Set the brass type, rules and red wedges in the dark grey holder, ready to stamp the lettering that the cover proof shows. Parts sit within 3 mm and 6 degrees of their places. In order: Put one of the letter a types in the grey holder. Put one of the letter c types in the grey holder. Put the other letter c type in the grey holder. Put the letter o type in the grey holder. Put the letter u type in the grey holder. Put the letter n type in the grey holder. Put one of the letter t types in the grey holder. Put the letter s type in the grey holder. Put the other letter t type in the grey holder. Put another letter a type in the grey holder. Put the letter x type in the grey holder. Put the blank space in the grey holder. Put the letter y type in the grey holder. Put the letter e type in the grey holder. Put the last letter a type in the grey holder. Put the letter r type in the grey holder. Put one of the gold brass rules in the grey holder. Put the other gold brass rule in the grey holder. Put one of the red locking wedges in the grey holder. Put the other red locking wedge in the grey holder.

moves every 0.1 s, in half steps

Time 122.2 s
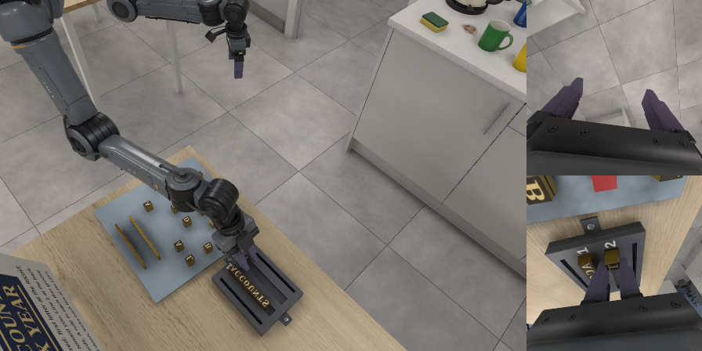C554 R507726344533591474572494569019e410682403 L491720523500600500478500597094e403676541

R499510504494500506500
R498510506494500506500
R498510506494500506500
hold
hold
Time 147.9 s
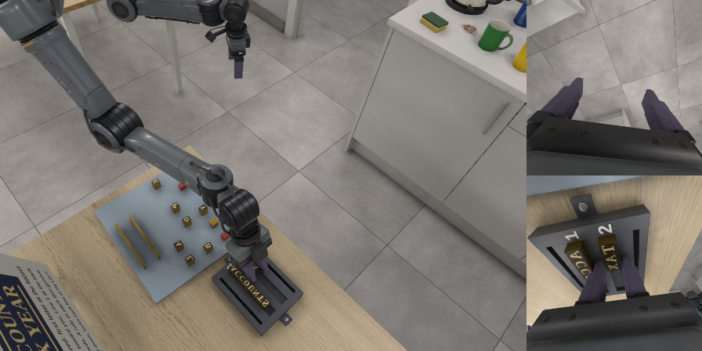C554 R512728339524594475573500569029e426675404 L491720523500600500478500597094e403676541

R499486502
R497474503
R486470519500502500500
R469472539500504500500
R453484559499504502500
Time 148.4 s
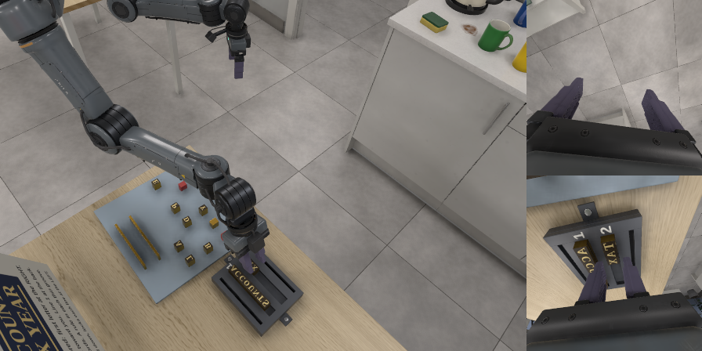C554 R510722341524594475573500568029e421678405 L491720523500600500478500597094e403676541

R443494570499504502507
R438500573500504500500
R439502571502504501500
R443502570502504501500
R447502565500504500500
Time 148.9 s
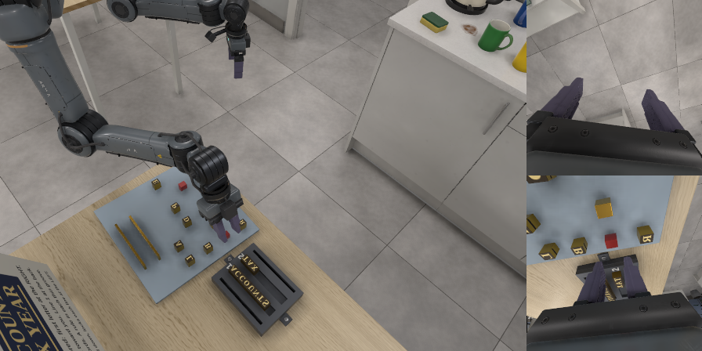C554 R494721360523594474576500565031e400687409 L491720523500600500478500597094e403676541

R454508555500504500500
R466512542501504502500
R483514522
R496514507500502500500
hold
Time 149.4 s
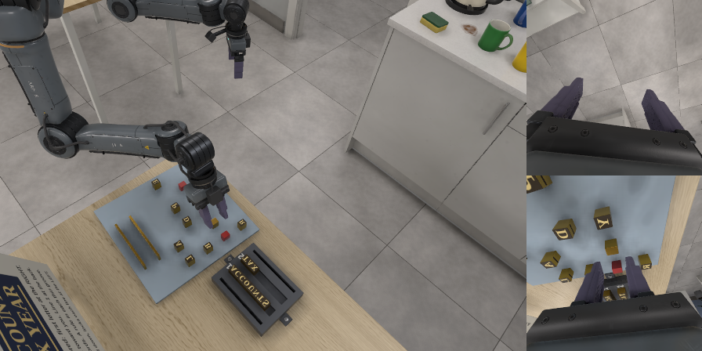C554 R485724371522594473578500563036e390689409 L491720523500600500478500597094e403676541

hold
hold
hold
R500516500
R500530500500498500500
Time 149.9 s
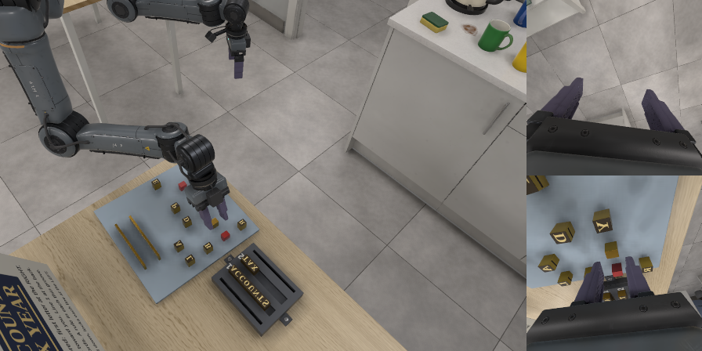C554 R485726371521594473578500563036e390689410 L491720523500600500478500597094e402676541

R500530500
R500520500500498500500
R500510500
hold
hold
R501500498500500500475
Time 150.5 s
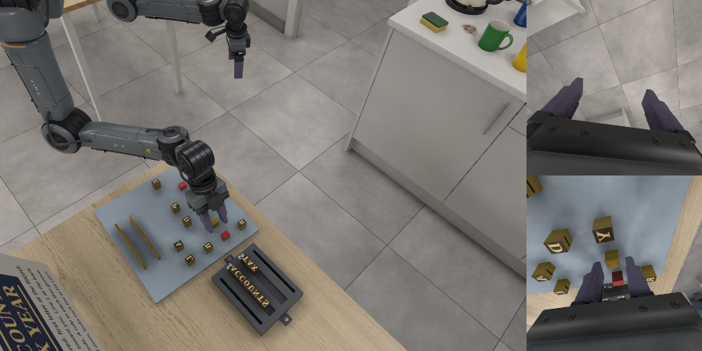C554 R485730371522594473577500564036e390690414 L491720523500600500478500597094e403676541

hold
hold
hold
hold
hold
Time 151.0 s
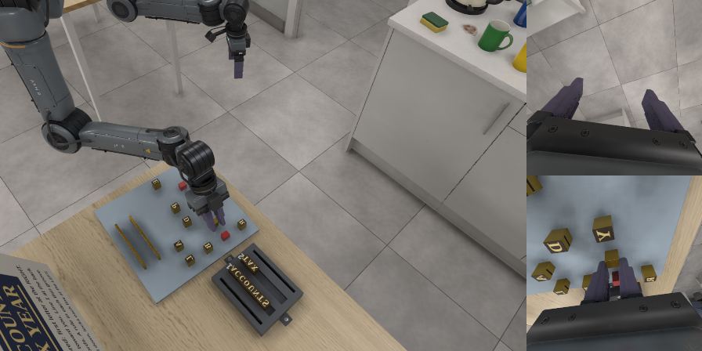C554 R485730371522594474577500564019e390690414 L491720523500600500478500597094e403676541

R500492500
R500478500
R507462492501498498500
R517450480502498499500
R534450462503498497500
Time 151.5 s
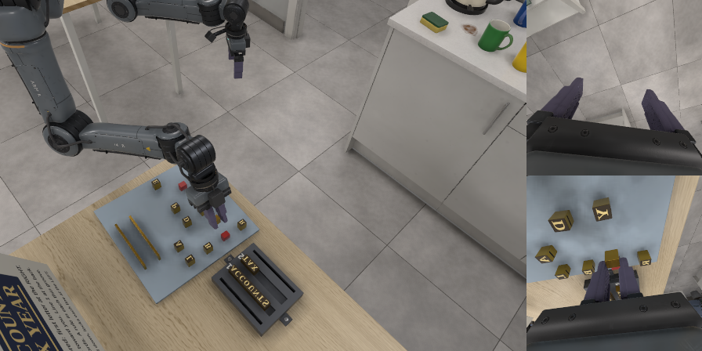C554 R487721368523594475576499565019e392689411 L491720523500600500478500597094e403676541

R552460440503498497500
R560474428503496497500
R563488423
R564496421501498498500
R564498421501498496500
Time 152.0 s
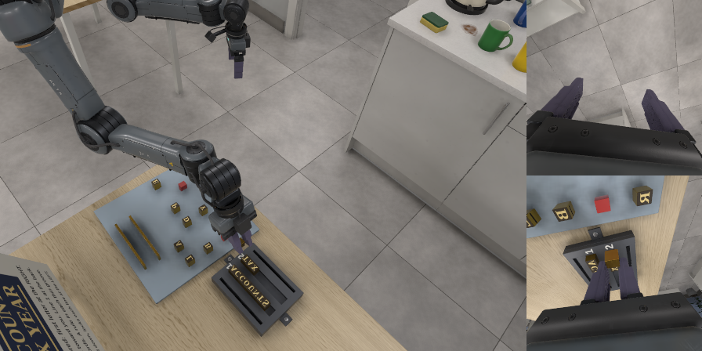C554 R503717350525594478575496567019e414682408 L491720523500600500478500597094e402676541

R563498423501496496500
R560500426501496496500
R544512444501498496500
R520532475501498496500
R503542497
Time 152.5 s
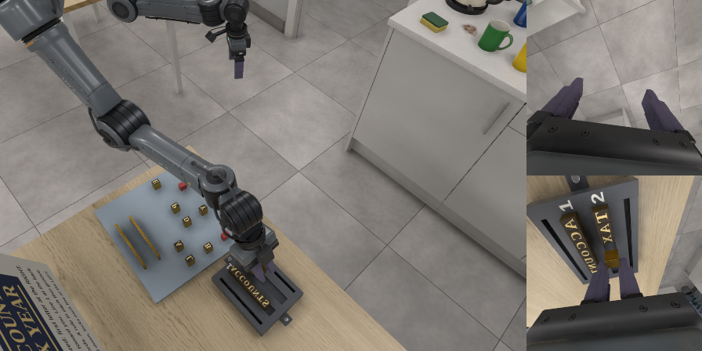C554 R516719335529594481572492569019e431671403 L491720522500600500478500597094e402676541

R497532503
R500514500
hold
hold
R498500499
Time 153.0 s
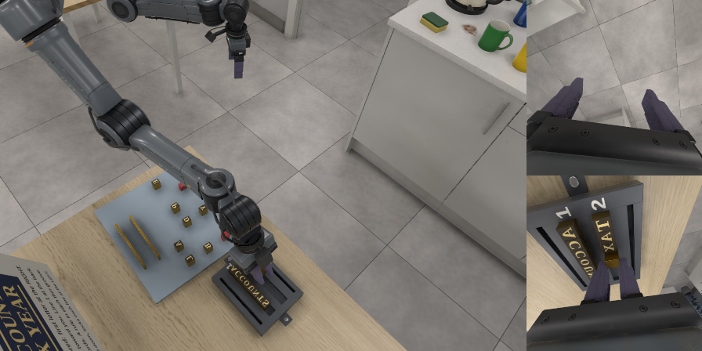C554 R516724335529594480572492569019e431671403 L491720523500600500478500597094e403676541

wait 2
R500500500
R500504500
R499510502
R498508499
R496506499
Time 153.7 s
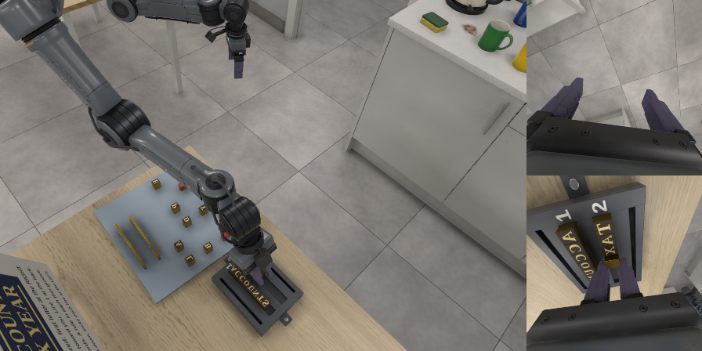C554 R515726335529594480572492569019e430672403 L491720523500600500478500597094e403676541

R496506499497500503500
R499508502494500506500
R499512504493500508500
R497512503494500506500
R498506501494500505500
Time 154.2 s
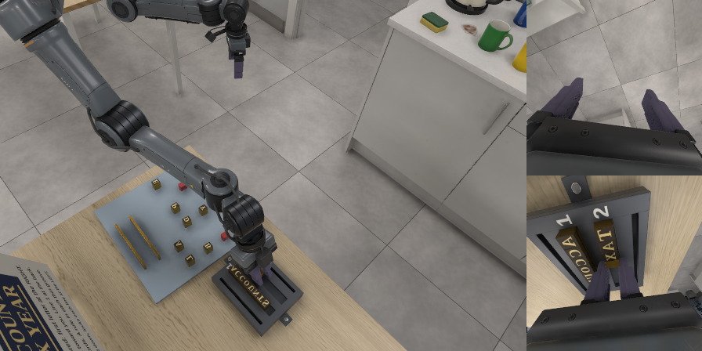C554 R515728336525594476572499569019e430672402 L491720523500600500478500597094e402676541

hold
hold
R500500500500500500510
hold
hold
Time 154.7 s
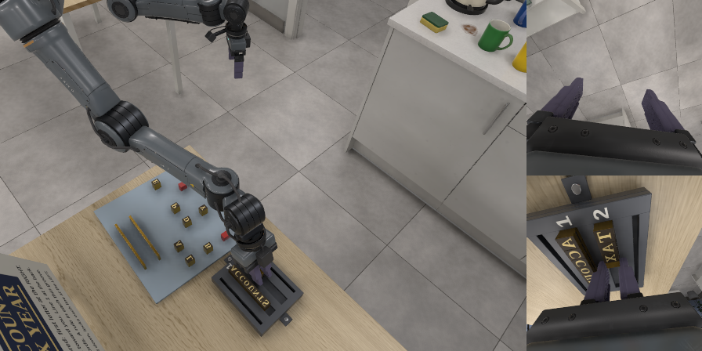C554 R515728336524594475573500569026e429672402 L491720523500600500478500597094e403676541

hold
R500498500
R499484502
R496470507
R480468525500502500500
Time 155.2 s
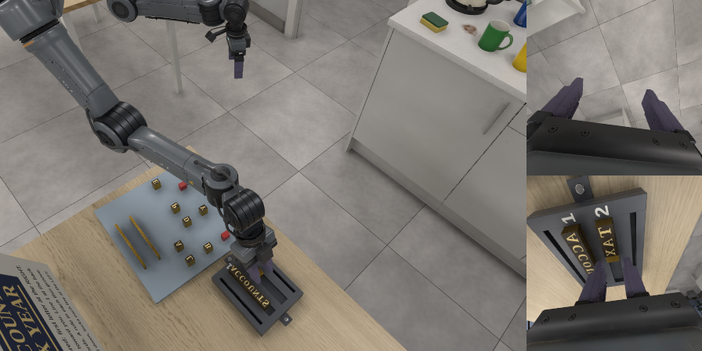C554 R514723337524594475573500569029e429672402 L491720523500600500478500597094e403676541

R461476547502502501507
R444488567502502501500
R435496576500504500500
R434500580
R433502582
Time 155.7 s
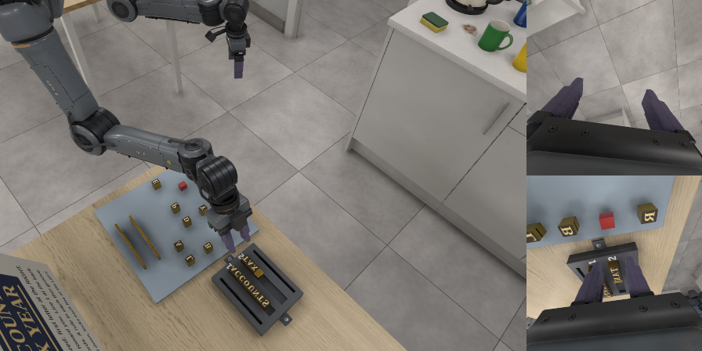C554 R498721356524594474574500567036e410684409 L491720523500600500478500597094e403676541

R433502582501504502500
R432502580
R435502574500504500500
R440504572
R450506560502502501500
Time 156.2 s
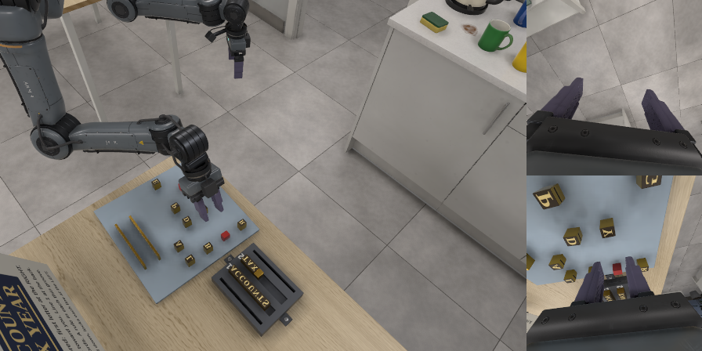C554 R482721375523594474576500565036e386688408 L491720523500600500478500597094e403676541

R464510543502502501500
R480514523500502500500
R493514508
R499510502
hold
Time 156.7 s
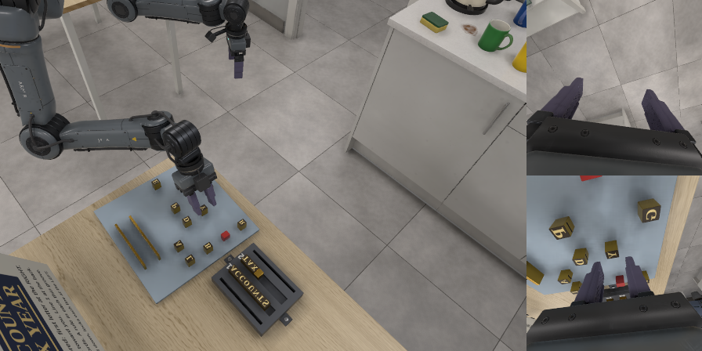C554 R477724381522594474577500564036e380688407 L491720523500600500478500597094e403676541

hold
R500502500
R500514500
R500526500
R500528500
R500522500
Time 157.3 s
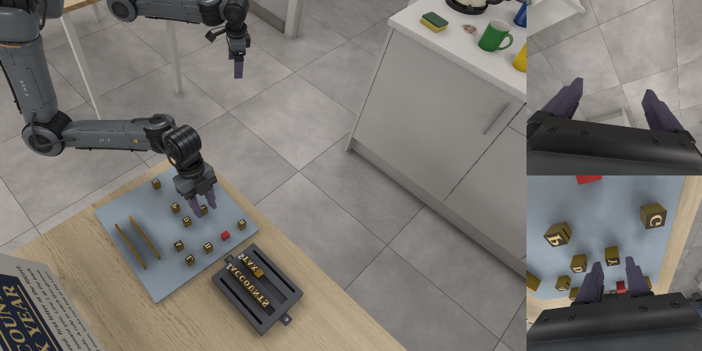C554 R477728381522594474577500564036e380689411 L491720523500600500478500597094e403676541

R500510500500498500500
hold
hold
R500500500500500500475
hold
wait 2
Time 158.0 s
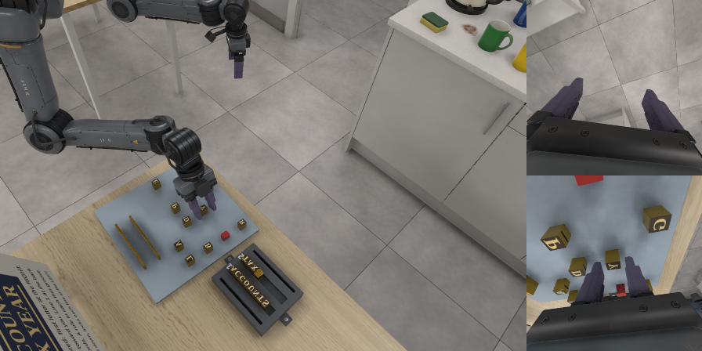C554 R477730381522594474576500565028e380690413 L491720523500600500478500597094e403676541

hold
hold
R500498500
R501484498
R504468495
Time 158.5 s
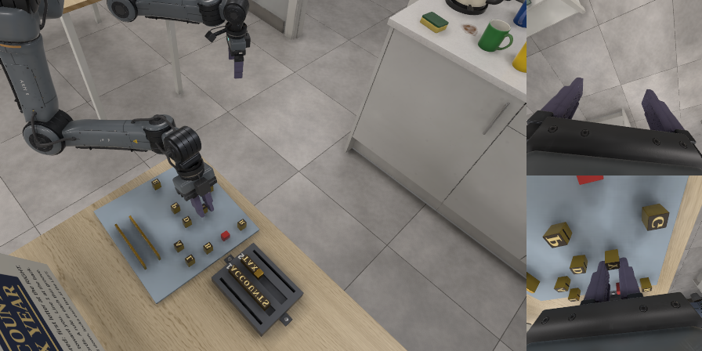C554 R477728381522594474576500565019e380689411 L491720523500600500478500597094e403676541

R515454484501500498500
R528446471502498499500
R545454449502498499500
R560470428502498499500
R566484420501498496500
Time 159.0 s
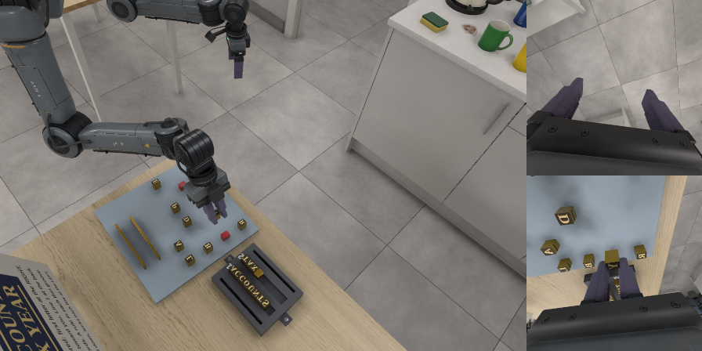C554 R486717370524594476575498566019e393688409 L491720523500600500478500597094e402676541

R569494419501498496500
R567500418501498498500
R569498417501498498500
R569498417501498496500
R567498416501498496500
